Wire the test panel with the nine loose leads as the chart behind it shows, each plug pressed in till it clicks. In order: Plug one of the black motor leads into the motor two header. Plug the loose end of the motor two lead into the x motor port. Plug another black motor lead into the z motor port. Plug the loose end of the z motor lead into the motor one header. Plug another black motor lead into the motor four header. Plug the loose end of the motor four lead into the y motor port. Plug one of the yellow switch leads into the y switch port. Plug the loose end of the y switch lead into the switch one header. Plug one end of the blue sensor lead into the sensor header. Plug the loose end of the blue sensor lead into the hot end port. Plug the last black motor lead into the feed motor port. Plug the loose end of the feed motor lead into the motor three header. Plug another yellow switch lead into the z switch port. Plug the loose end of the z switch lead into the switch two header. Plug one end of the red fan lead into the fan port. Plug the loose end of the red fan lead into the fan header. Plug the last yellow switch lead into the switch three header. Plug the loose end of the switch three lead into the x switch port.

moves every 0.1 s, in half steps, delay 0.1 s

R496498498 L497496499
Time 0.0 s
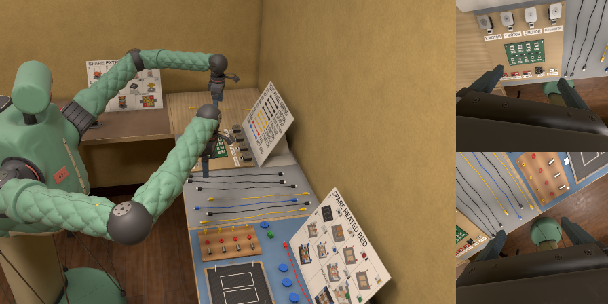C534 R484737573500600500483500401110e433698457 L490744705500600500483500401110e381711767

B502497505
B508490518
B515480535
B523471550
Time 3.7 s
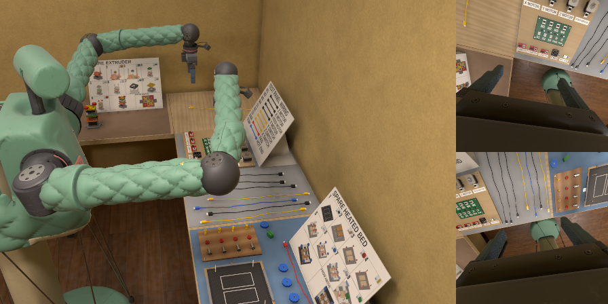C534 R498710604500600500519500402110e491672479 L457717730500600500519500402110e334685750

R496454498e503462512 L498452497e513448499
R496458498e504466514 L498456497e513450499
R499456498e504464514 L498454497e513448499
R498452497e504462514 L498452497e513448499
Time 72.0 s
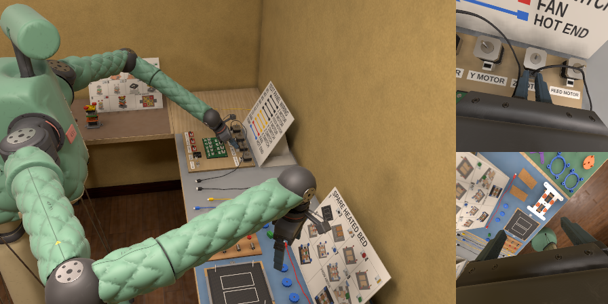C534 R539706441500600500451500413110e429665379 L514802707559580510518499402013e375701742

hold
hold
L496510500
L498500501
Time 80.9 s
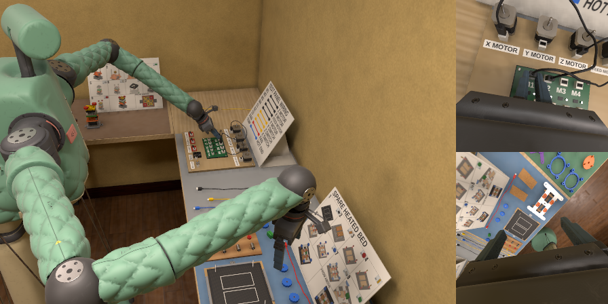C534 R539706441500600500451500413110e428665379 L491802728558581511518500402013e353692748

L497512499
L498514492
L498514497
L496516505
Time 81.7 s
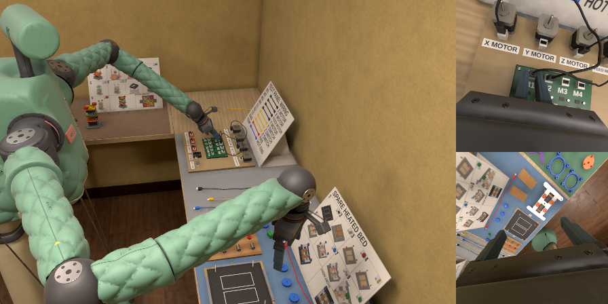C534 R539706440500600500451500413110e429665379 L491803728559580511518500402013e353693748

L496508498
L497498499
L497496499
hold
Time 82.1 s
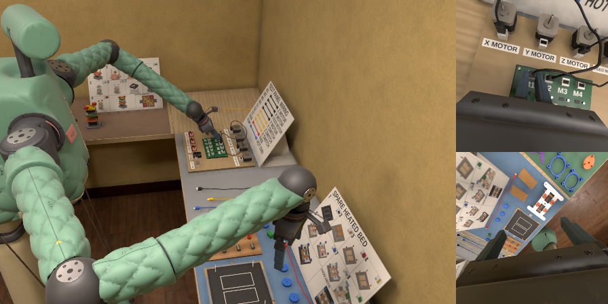C534 R539706441500600500451500413110e429665379 L491803728558581511518500402013e353693748

hold
hold
L497496499500500500511
hold
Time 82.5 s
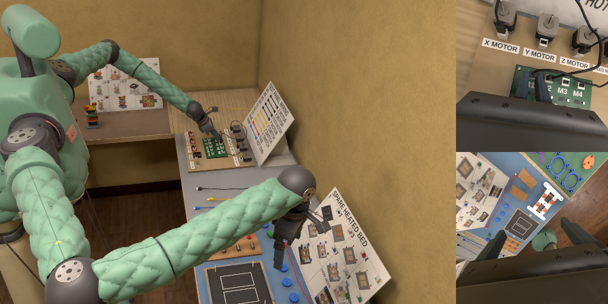C534 R539706441500600500451500413110e428665379 L491803728557581511518500402013e353693748

hold
hold
L496496498
L486490496
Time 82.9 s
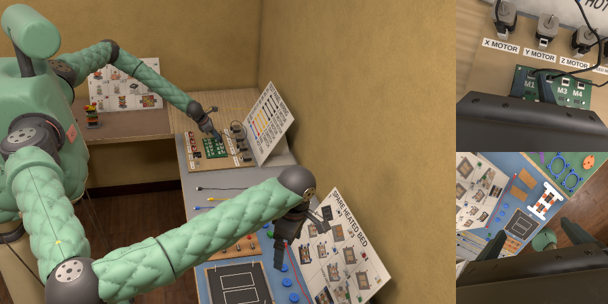C534 R539706441500600500451500413110e428665379 L491803728557581511518500402024e353693748

L476480495
L475452496
L482424492500502500500
L500404477500514507500e496466505
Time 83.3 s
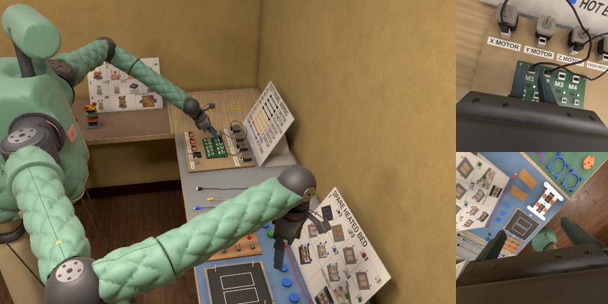C534 R539706441500600500451500413110e428665379 L487796727557581511518500402024e348690749

L520398458499528514500e520468502
L539408440499542522500
L546430431500554528500
L551448428504562530500
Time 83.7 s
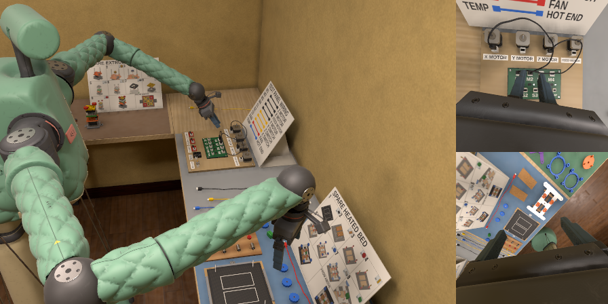C534 R539706441500600500451500413110e429665379 L492777718548587498495501400024e349684750

L549464429508566530500
L549476429513568530500
L545486434515568530500e637502464
L544492437519568528500e635500458
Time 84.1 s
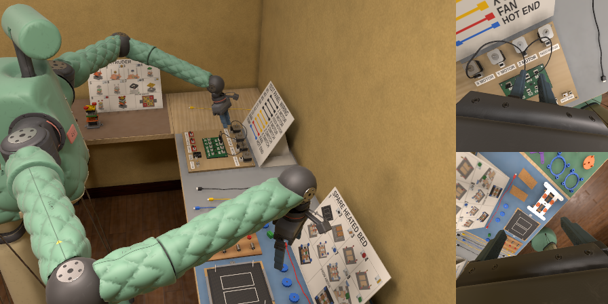C534 R539706441500600500451500413110e429665379 L503771704524596487450501413024e368684746

L544494441524568525500e636500450
L545500446527568522500e626502447
L547498449529568518500e622496442
L544498453531568514500e613492440
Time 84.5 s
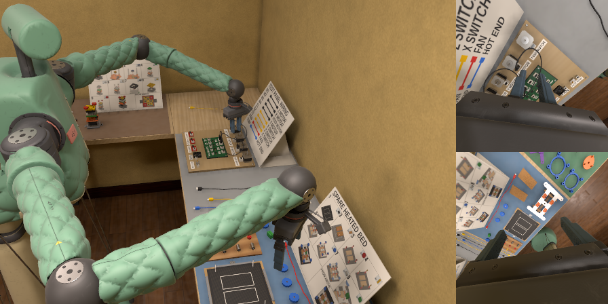C534 R539706441500600500451500413110e428665379 L513770691502600497414500448024e393683738

L546498452532568511500e605494438
L547500454534566506500e596494439
L550502454533568501500e587490439
L553502455533568497500e576490444
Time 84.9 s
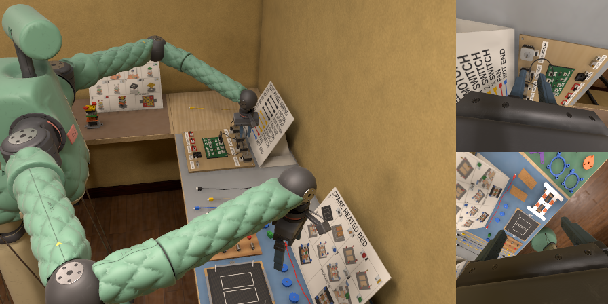C534 R539706440500600500451500413110e428665379 L523771681500598521400500496024e413680727

L556504453533568492500e570494445
L555512451532566491500e562502447
L558512449530566487500e553502452
L561520446528568481500e548510456
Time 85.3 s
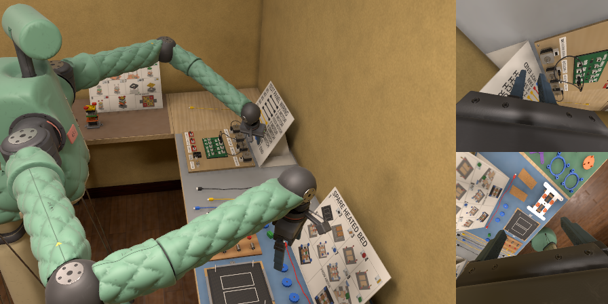C534 R539706440500600500451500413110e428665379 L536773671519590539410500544024e425677718

L559524447526566478500e535514465
L561528441523568475500e530524468
L562536436519568473500e531532466
L562546436515566470500
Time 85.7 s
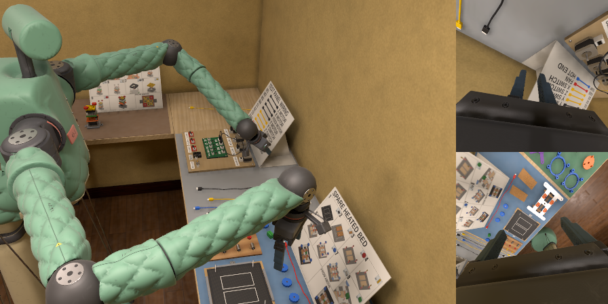C534 R539706440500600500451500413110e428665379 L549778658552577538442499581024e432678712

L563550433511564471500
L557560434507558473500
L553556436505550476500
L541550451502534483500
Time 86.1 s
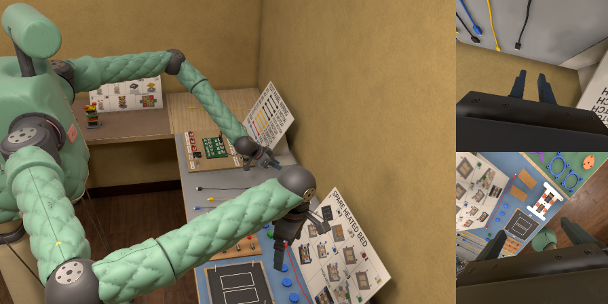C534 R539706441500600500451500413110e428664379 L562790644577562515482499598024e436687707

L530538464498518489500
L514520480
hold
L498496501
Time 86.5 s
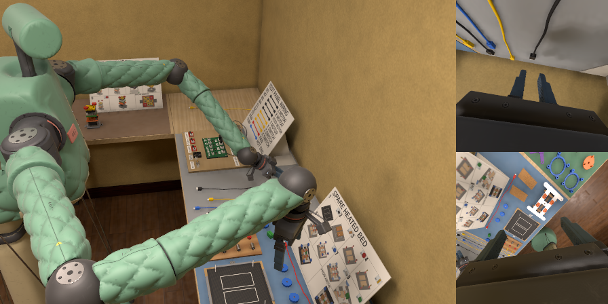C534 R539706441500600500451500413110e428664379 L568797638582557506494499600024e438697702

hold
L501500502
L515512503
L531526501498502501500
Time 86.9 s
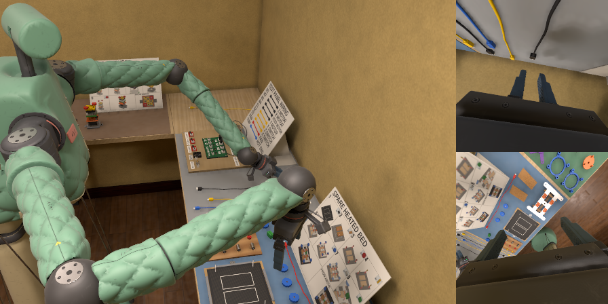C534 R539706441500600500451500413110e428664379 L569797638582557506493500600024e438697701

L540540502
L540546502
L529544502500502500500
L515530503
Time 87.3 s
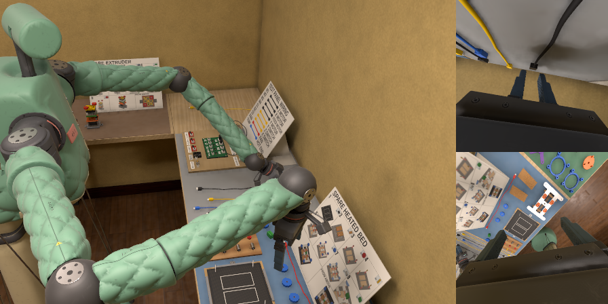C534 R539706440500600500451500413110e428664379 L577806637582557504495500600024e443703694

L503516505
hold
L499500503
hold
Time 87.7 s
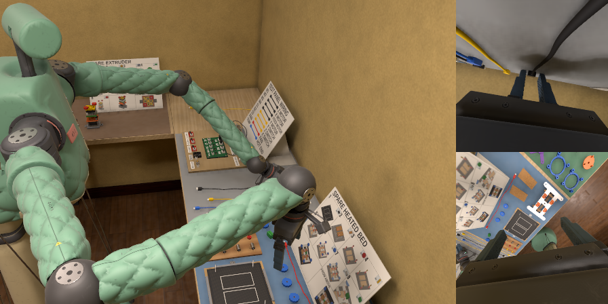C534 R539706441500600500451500413110e428664379 L579809638582557504495500600024e443706692

L500500500500500500475
hold
hold
hold
hold
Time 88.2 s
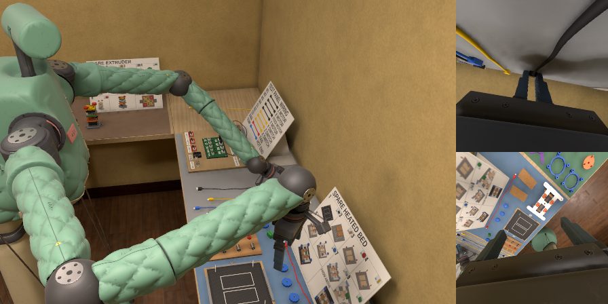C534 R539706440500600500451500413110e428664379 L579809638582557504495500600014e444706691

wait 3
L486472504498498501500
L472444507499492503500
L455418510498474513500e513428513
L435412508496456521500e522416501
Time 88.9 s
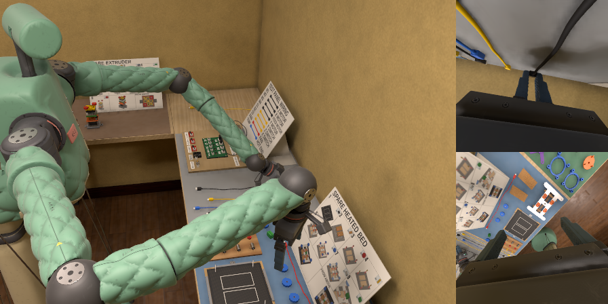C534 R539706441500600500451500413110e428664379 L577804638581558506493501600013e442702695

L426412509494442529500
L425422511489436532500
L427434515484432532500
L431438520481430530500
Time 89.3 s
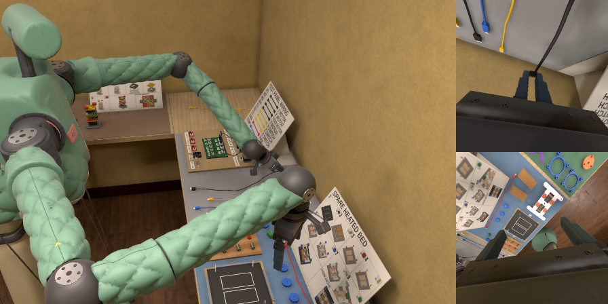C534 R539706440500600500451500413110e428665379 L563787640563572529457501590013e444686697

L435448527478430527500
L436452533475428524500e502496499
L437460539471428522500e493504509
L440466544469428518500e483512519
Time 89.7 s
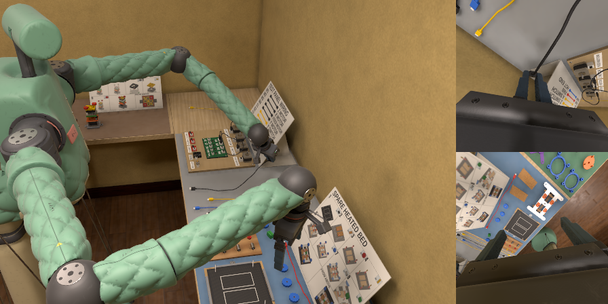C534 R539706441500600500451500413110e428664379 L550776645530587540419501558013e443681700

L443476550468430512500e473522530
L445480556466428509500e460520542
L447484559465428504500e451524547
L449488560465430500500e441524553
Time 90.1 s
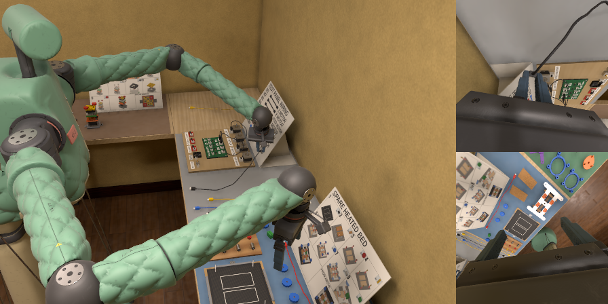C534 R539706441500600500451500413110e428665379 L538771655503596527400501510013e434682709

L448492561466430494500e431526557
L447494564466430490500e420528561
L447490564469430486500e407522564
L444494563471430482500e400520563
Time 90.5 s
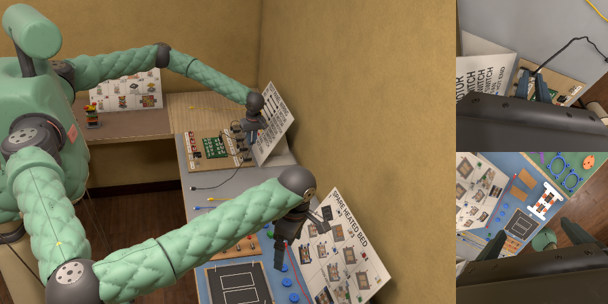C534 R539706441500600500451500413110e428664379 L528769667499600503408500460013e417686724

L444494563473432478500e396516559
L444494563477434476500e391510555
L439498566479432473500e386504551
L436506565483432471500
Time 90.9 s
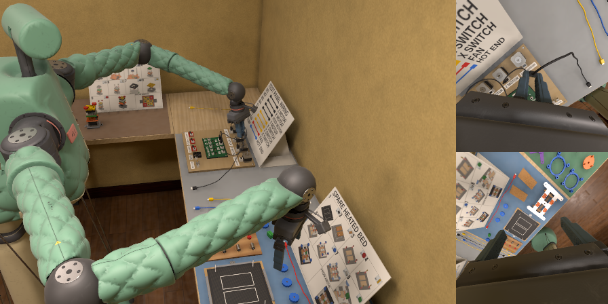C534 R539706441500600500451500413110e428665379 L516768680518598487440500420013e392688738

L434516565487434470500
L432532561492436470500
L435556552494438471500
L444576540497442472500
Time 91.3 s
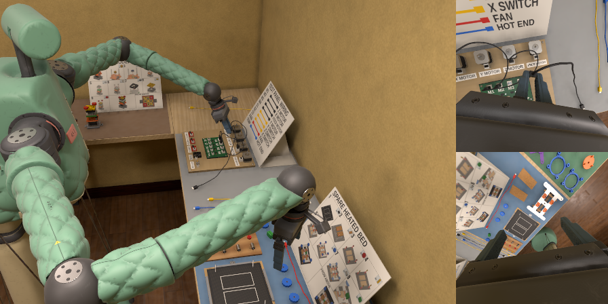C534 R539706441500600500451500413110e428665379 L503772693543590493484500401013e367688746

L460588523500458479500
L471592514501472486500e505538492
L486576508500486493500e517536490
L493556504e520530491
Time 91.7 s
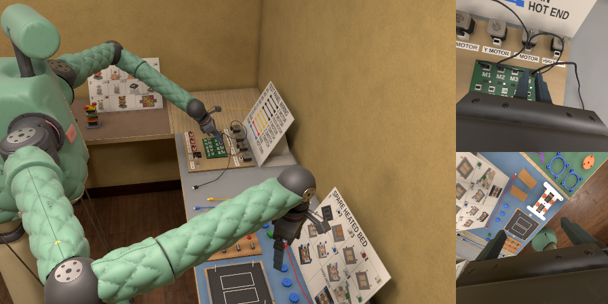C534 R539706441500600500451500413110e429665379 L494790699556582508516499401013e358695747

L494532501e521518492
L496510500e516510495
hold
hold
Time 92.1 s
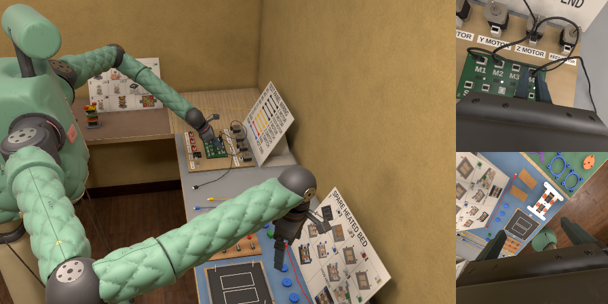C534 R539706441500600500451500413110e428665379 L493798700557581510518499402013e359698746

hold
L513502502502500499500
L523506503
L517512502
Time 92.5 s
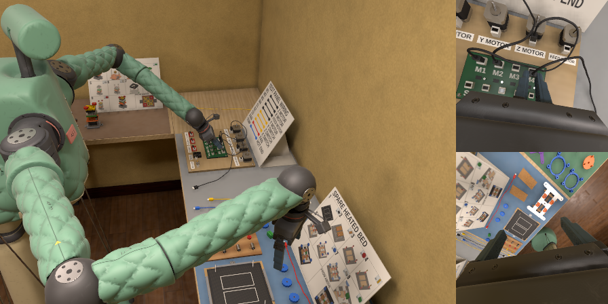C534 R539706441500600500451500413110e428665379 L494798700557581510518500402013e360698746

L505514501
L497514502
L496512500
L494510506
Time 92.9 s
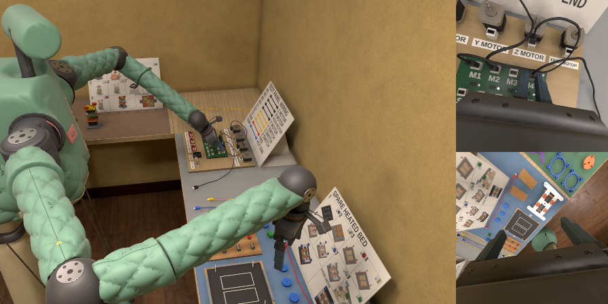C534 R539706441500600500451500413110e428665379 L496801700558581510518500402013e362700745

L495514508
L496516500
L498518492
L496520498
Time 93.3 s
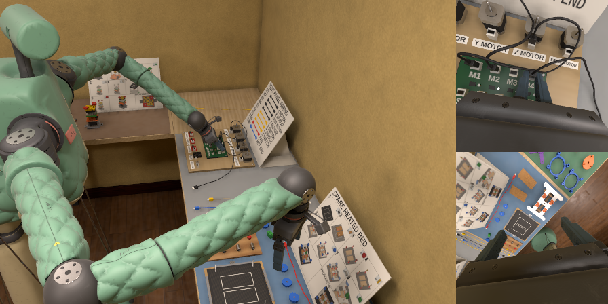C534 R539706440500600500451500413110e429665379 L496801700559580510518500402013e362701745

L494524506
L493528504
L494534501
L495534499
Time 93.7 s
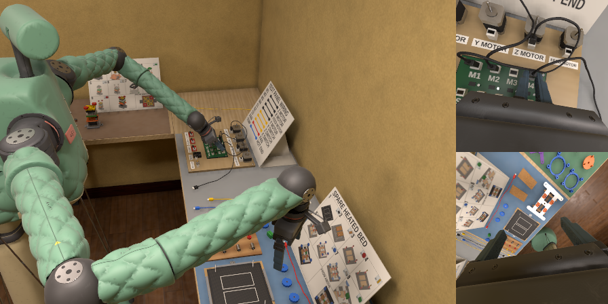C534 R539706440500600500451500413110e429665379 L496801700560579510518500402013e362701745

L495532499
L497522499
L498510501
L500508500500500507500
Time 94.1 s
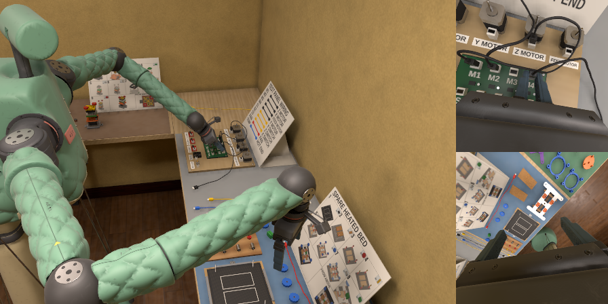C534 R539706441500600500451500413110e429665380 L496801700560579511518500402013e362702745

hold
hold
hold
L500500500
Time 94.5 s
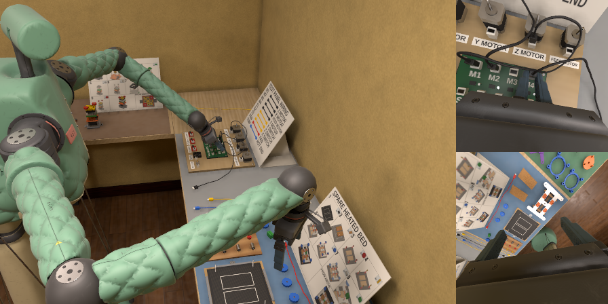C534 R539706441500600500451500413110e429665379 L496801700558581511518500402013e362701745

L500492500500500500500
L500484500
L493476500e507488500
L483478498
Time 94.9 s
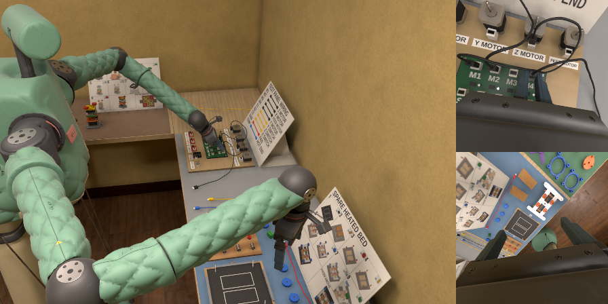C534 R539706441500600500451500413110e429665379 L497800700558581511518500402013e362701745

L475484496500500500500
L480494498
L492496498
hold
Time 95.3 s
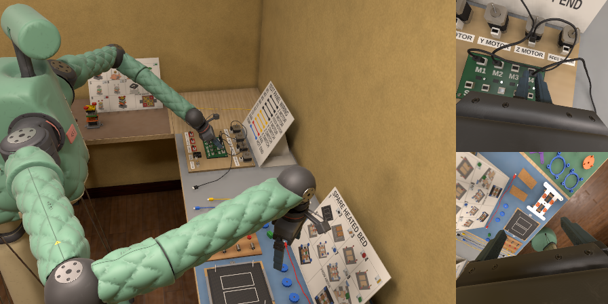C534 R539706441500600500451500413110e428665379 L493797699558581511518500402013e359698746

hold
L512506505
L520512507498500501500
L514516504
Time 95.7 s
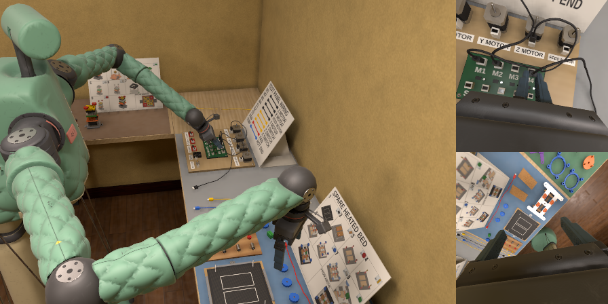C534 R539706441500600500451500413110e429665379 L494798700558581511518500402013e360698746

L504516502
L498514501
L497512502
L496510505
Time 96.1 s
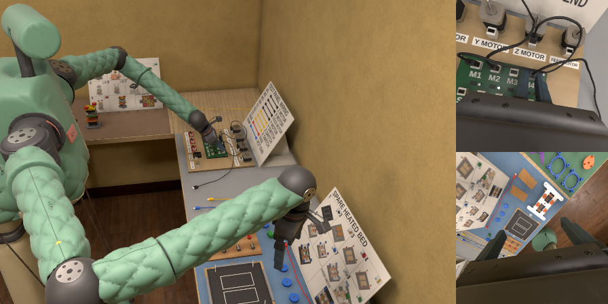C534 R539706441500600500451500413110e428665379 L496801700557581510518500402013e362700745

L495514508
L496516500
L498518492
L496520498
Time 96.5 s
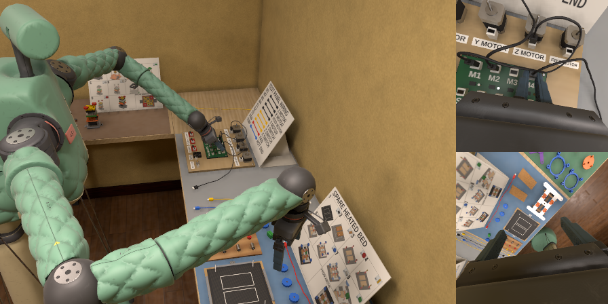C534 R539706440500600500451500413110e429665379 L496801700559580510518500402013e362701745

L494522506
L494522506
L495522503
L497516499
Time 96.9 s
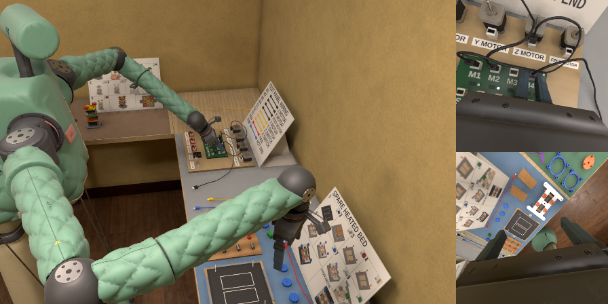C534 R539706440500600500451500413110e429665379 L496801700559580510518499402013e362701745

L497512499
L497510499
hold
hold
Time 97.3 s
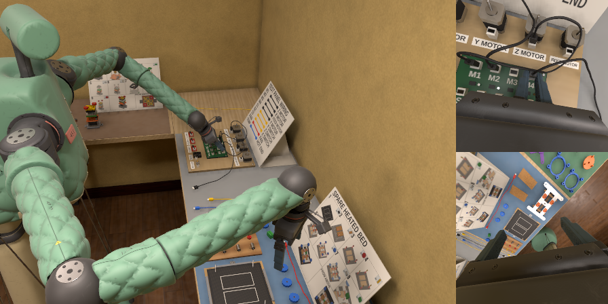C534 R539706441500600500451500413110e429665379 L496801700558581510518499402013e362701745

L496512505
L495514508
L496516509
L495518508
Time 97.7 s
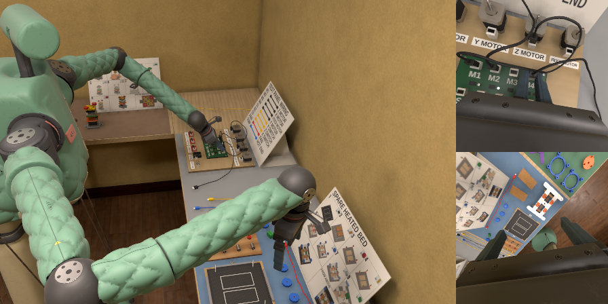C534 R539706440500600500451500413110e429665379 L496801700558581510518499402013e362701745

L497518499
L498518492
hold
L498520492
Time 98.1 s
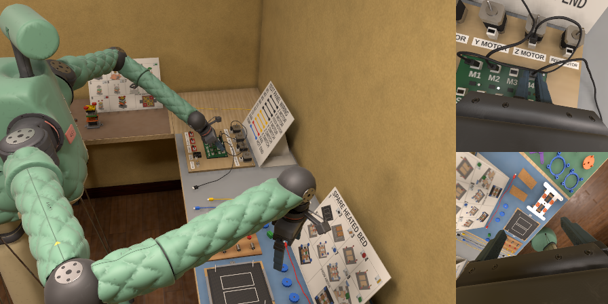C534 R539706441500600500451500413110e429665379 L496801700559580511518500402013e362701745

L499520498
L501522502
hold
L501522502
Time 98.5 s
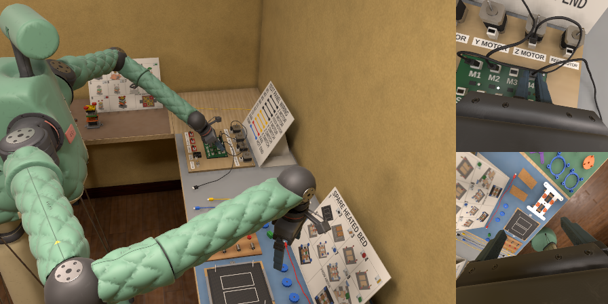C534 R539706441500600500451500413110e429665379 L496801700559580511518500402013e362702745

L496522500
L490524499
hold
hold
